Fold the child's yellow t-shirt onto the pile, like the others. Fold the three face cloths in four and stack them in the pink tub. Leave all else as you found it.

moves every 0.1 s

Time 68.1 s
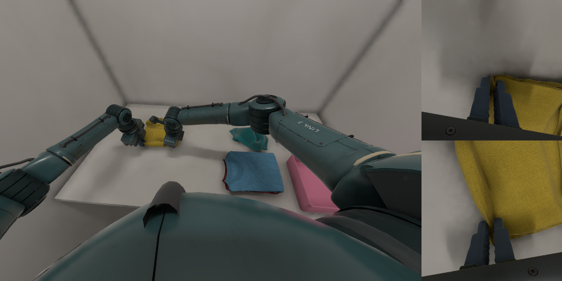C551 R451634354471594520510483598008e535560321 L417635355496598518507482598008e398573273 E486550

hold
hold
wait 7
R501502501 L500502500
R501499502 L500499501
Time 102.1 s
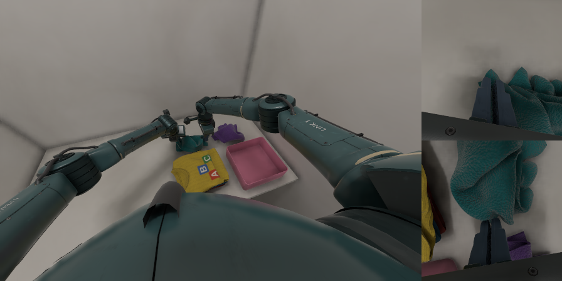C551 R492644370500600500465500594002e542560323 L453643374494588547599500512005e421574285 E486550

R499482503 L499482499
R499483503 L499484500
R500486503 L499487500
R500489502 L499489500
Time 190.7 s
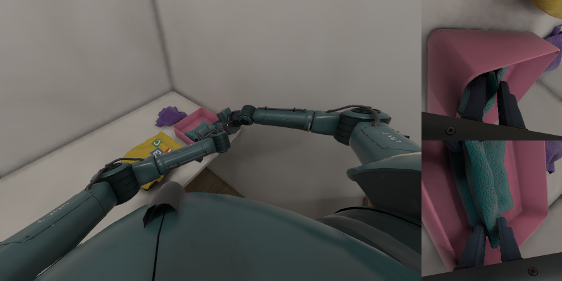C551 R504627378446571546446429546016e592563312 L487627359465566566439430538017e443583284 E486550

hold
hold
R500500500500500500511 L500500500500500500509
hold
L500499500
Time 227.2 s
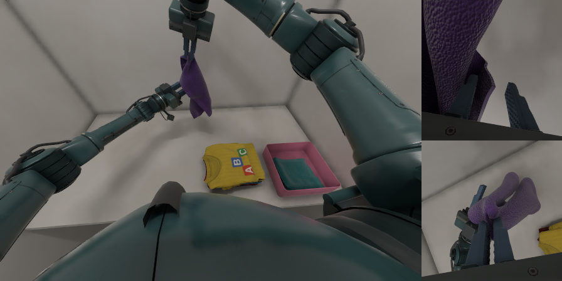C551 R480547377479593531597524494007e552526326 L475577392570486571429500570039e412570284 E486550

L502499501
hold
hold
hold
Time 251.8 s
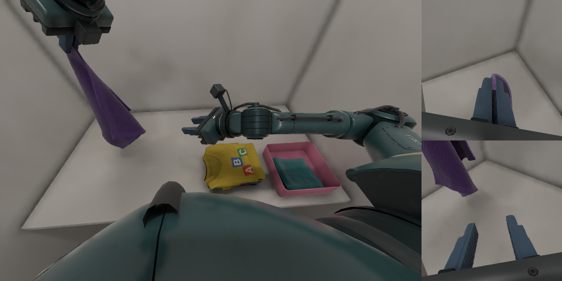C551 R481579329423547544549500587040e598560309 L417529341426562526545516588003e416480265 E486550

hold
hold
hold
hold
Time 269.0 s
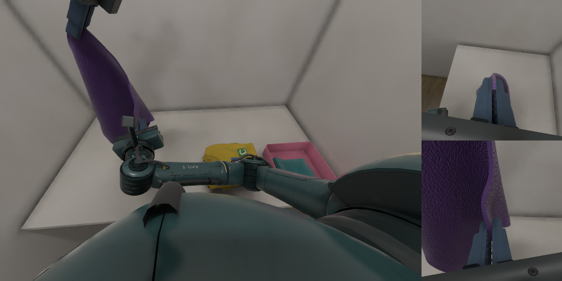C551 R443577332466518592593490537004e530595297 L427522338431572488496513599003e435484276 E486550

R504492495496493493500 L491499492502500493500
R504492494495492492500 L490499491502499492500
R505491494495492492500e505493510 L489501491503499491500
R506490494495492492500 L488501491503499491500
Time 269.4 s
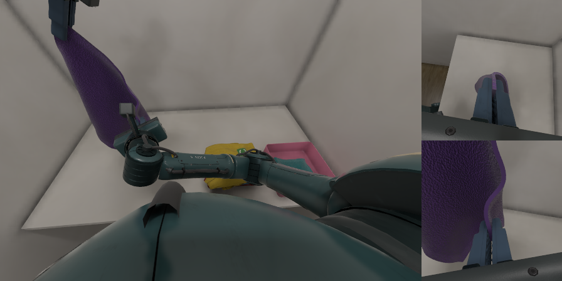C551 R445574329458529586586482548004e532593300 L423522334441580491497509600003e427481271 E486550

R506491493495491491500 L488502490503499491500
R506491493495491491500 L487503490503499491500
R506491493494491491500 L486505490503499491500
R506491494494491490500 L486507490503499491500
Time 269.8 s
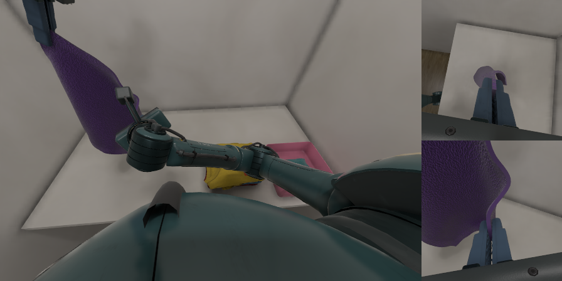C551 R448570326452542577575475561004e534590304 L417524330452587493497506600003e416480265 E486550

R507491494494490490500 L487509489503500490500
R507492493494490490500 L487510489503500490500
R507492493494490490500 L486512489503499490500
R506493493494490490500 L486513489504499490500
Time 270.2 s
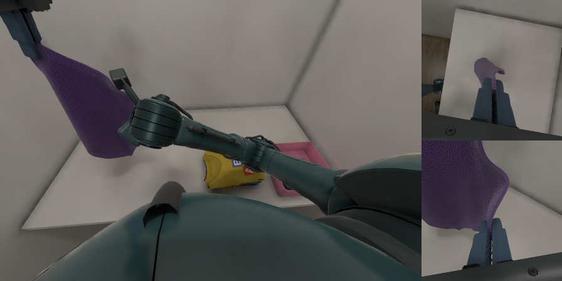C551 R451566324448555565561471573004e533586307 L411529325465594497496501600003e404482258 E486550

R505493493494490490500 L487515489504499489500
R505495493494491490500 L488516488503499490500
R505496494494491490500 L488519488503500490500
R504497493494490490500e498484511 L489520489503500490500e470521483
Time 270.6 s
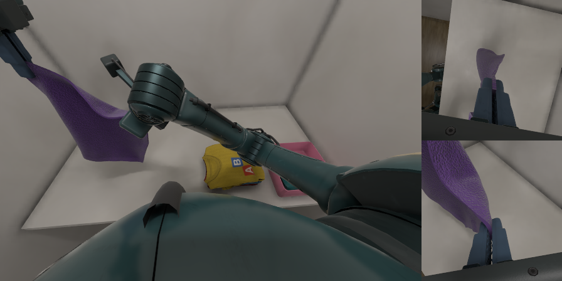C551 R453564321449568552545470584004e531581309 L406536320480598502496497600003e392486249 E486550

R503497493494490490500e502479515 L490520490503499490500
R503499494494491490500e503478514 L490522490503499490500
R503500494494491491500e504479513 L491522489503499490500e475524483
R502501493494491491500e504479512 L491522489503500491500e475529484
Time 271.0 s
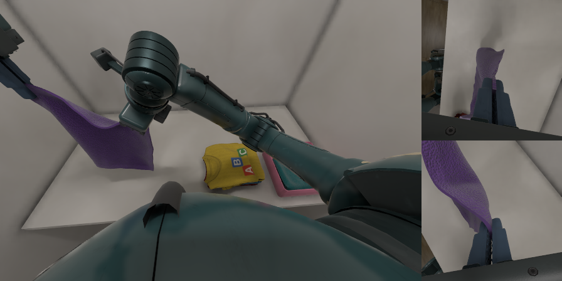C551 R455564318453579539529472591004e532572315 L402545315494600506494493600003e381496242 E486550

R501501494494491491500e503480511 L491522490503500491500
R501502494495491492500e503480509 L492521491503499491500
R501503494495492492500e503482508 L494521491503499492500
R500503494495493492500e503481508 L495520492503500493500
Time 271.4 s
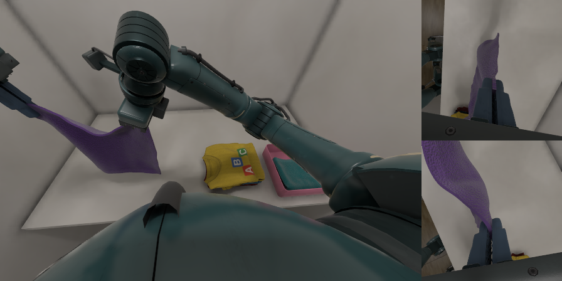C551 R455565315460587527514476596004e533564319 L399554311507599511492490599003e373506235 E486550

R500503495495493493500e503481507 L495520492502500493500
R500503495496493493500e503482506 L495518493502499493500e490522487
R500504495496493493500e501485504 L495517493502499493500e491523488
R499504495496494494500e499489503 L495516494502500494500e492521488
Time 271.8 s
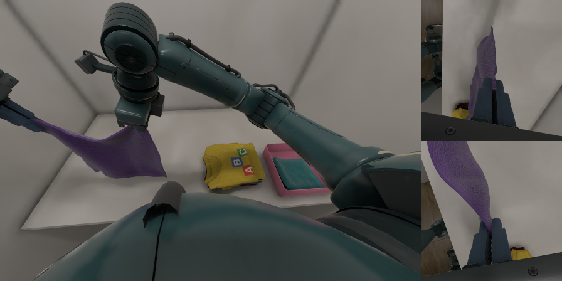C551 R455567313467593518501481598004e534556322 L397562308517598513490488599003e369515229 E486550

R499504496496494495500e499491502 L497514494502500494500
R499503496497495496500e500491502 L498512495502499495500
R500503497498496496500e500490502 L498510496502499496500
R500502497498496497500 L498509497501500497500
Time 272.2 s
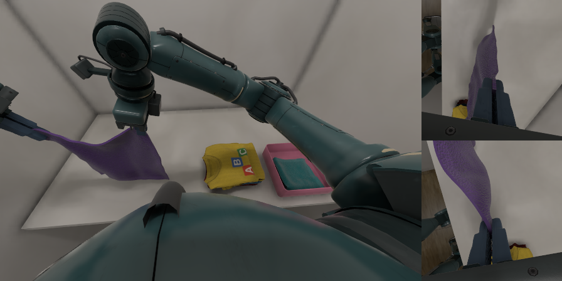C551 R455568312472595512493485599004e533552323 L396567306523596516489486598003e367521225 E486550

L499506498501500498500
R500501500
R500501500500500499500
hold
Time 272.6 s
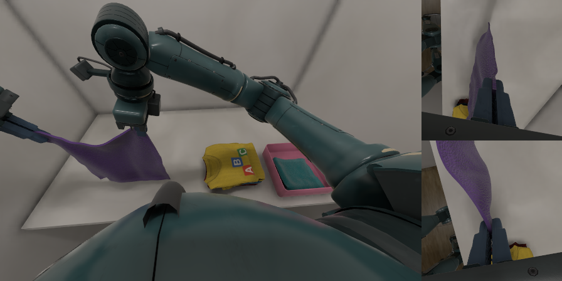C551 R455568311473596511492486599004e533552323 L396568306524596517489486598003e367522224 E486550

hold
hold
hold
hold
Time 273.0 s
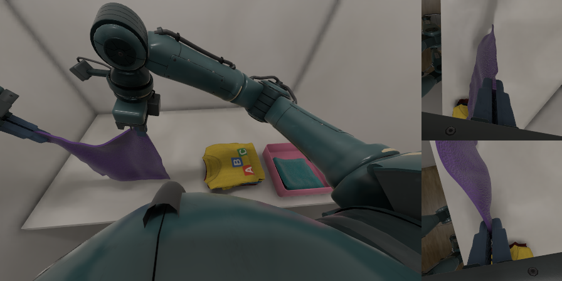C551 R455568311473596511492486599004e533552323 L396568306524596517489486598003e367522224 E486550

hold
hold
hold
hold
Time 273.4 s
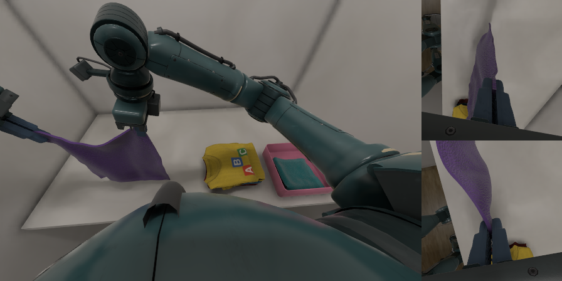C551 R455568311473596511492486599004e533552323 L396568306524596517489486598003e367522224 E486550

hold
R500504502e505497502 L499504501499500500500
R501509503499500500500e509496503 L498509503
R501511506498500500500e510497503 L498512506499500500500
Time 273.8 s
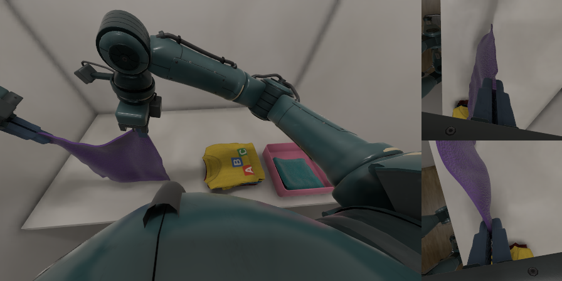C551 R455571312473596510492487599004e535551323 L395571307524596515489487599003e367522224 E486550

R500512508498500500500e508500502 L498512508499500500500
R500511510e506503501 L499512510498500500500
R500511512498500500500e505505500 L499511511
R499511515 L499510514499500500500
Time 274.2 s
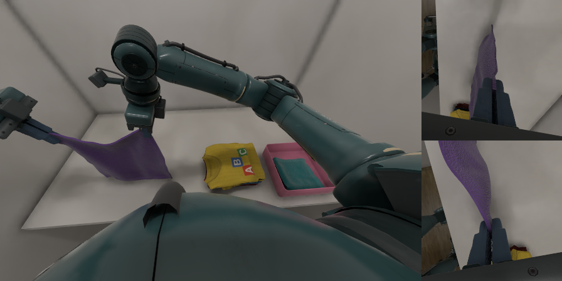C551 R455576317473596508492490599004e537552324 L395576311524596513489490599003e368521229 E486550

R498511518499500500500 L498510518499500500500
R498510521499500500500 L498510522
R498510524498500500500 L498510525499500500500
R498511526 L498511526
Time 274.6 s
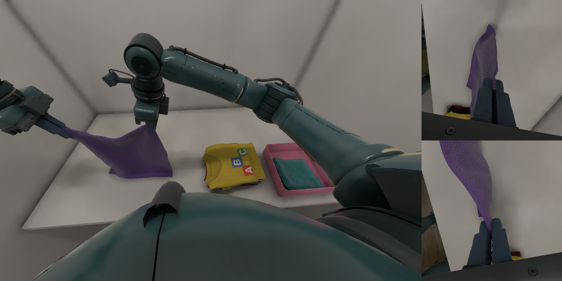C551 R453580326474596505492492599004e538553324 L394580321525596510489492599003e370520239 E486550

R498512527499500500500 L498512526499500500500
R498513525 L498513525
R498515524 L497515524
R498517524 L497517524
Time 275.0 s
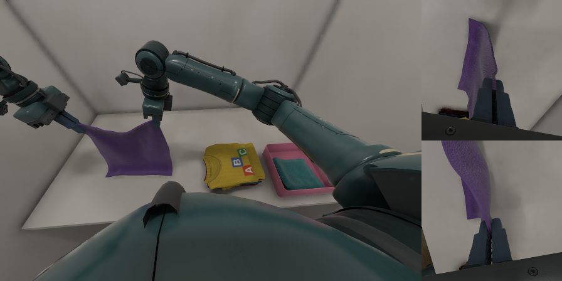C551 R453586337474596505492493599004e538555323 L393586331525596509490493599003e373520251 E486550

R498518524 L498518524
R498519523 L498518523
R498519522 L498518522
R498518521 L498519521
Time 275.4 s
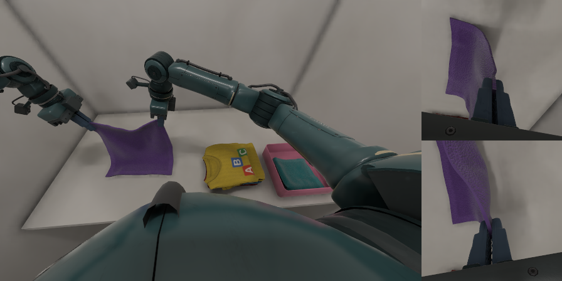C551 R452594347474596504491493599004e537557323 L392594341525596510490493599003e378524261 E486550

R498518520501500500500 L498519521502500500500
R499519519502500500500 L499519520
R499519518 L499518518502499500500
R499518516502500501500 L499518516502499500500
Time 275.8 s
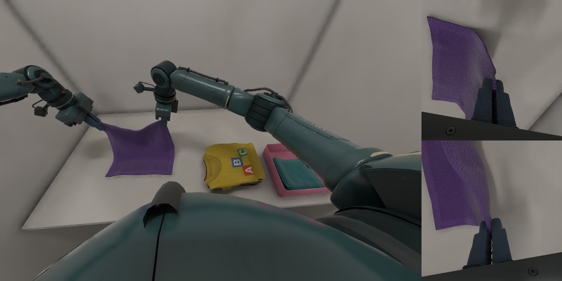C551 R451603355474596506491491599004e534559321 L391602349525596512489491599003e383530269 E486550

R499517515 L498517515502500500500
R499515513503501500500 L498515513503500501500
R499514511505501500500 L499514511505499501500
R499513508505500501500 L499513509505499500500
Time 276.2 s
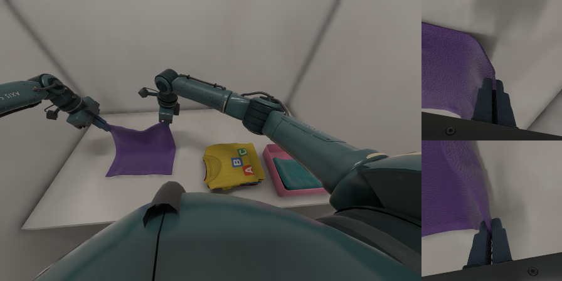C551 R450609360473596511492486599004e532561320 L391609354524596517489486598003e386535273 E486550

R499511507504500501500 L499510507505499500500
R500507505503501500500 L500506505
L500502502
hold
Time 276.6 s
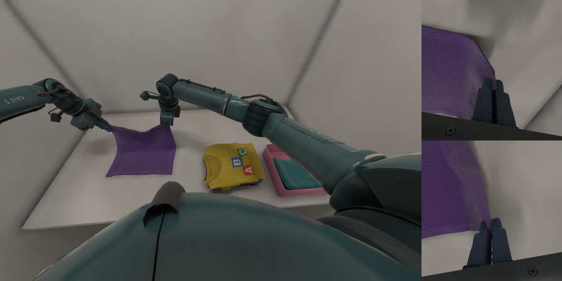C551 R450612361473595515493483598004e532562320 L391611356524595520488483598003e386537273 E486550

hold
hold
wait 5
R500500493503501500500 L499500496503500501500
R501500487507502499500 L499500492507501502500e486489485
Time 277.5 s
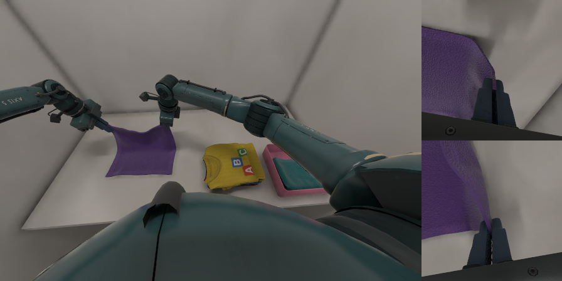C551 R450611359473595518494480598004e533562320 L390611354523595522489480597003e385537272 E486550

R501500483508503499500 L499500489508501502500e483490479
R502500483508504499500 L500500488508501502500e484492479
R501500484508504499500 L500500488508501501500e484495477
R502501484507503499500 L500500487508501501500
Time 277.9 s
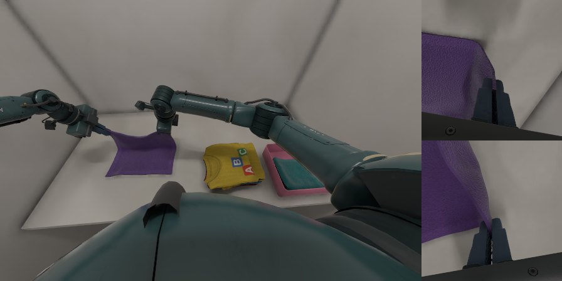C551 R451611353475592529498469595004e538565320 L390611350521593532491470595003e378533263 E486550

R501501483507502499500 L500501486508500502500
R501504482507501499500 L501503484508499502500
R502505482508501498500 L501504483508499501500
R502506483508501498500 L501506482507499501500e488505474
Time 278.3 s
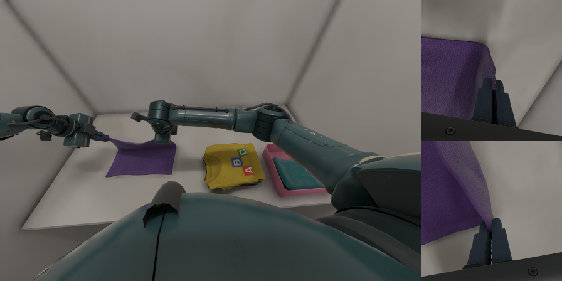C551 R452613346477589540500459591004e539567320 L391613344518589542491459591003e372532253 E486550

R501507483508501499500 L501507482508499502500e488512473
R501508483507501499500 L501508482508499502500e489512472
R501508483507501499500 L501508483507499501500
R501509484506501499500 L501509484506500501500
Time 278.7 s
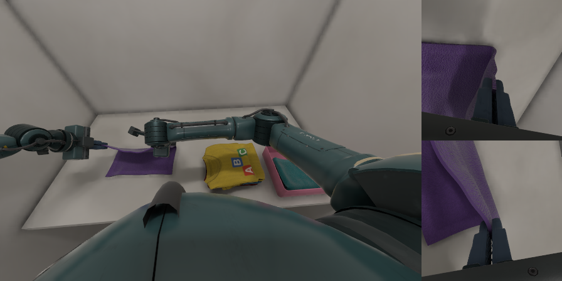C551 R452616338479584551501448586004e539570318 L391616335515584553491448585003e368536242 E486550

R501511484505501499500 L501511484505500501500
R501511485505501499500e496505497 L501511485506499501500e496511481
R501510486506501500500e497508495 L500511487506499501500e496512482
R501510488505501500500 L500511488505499500500
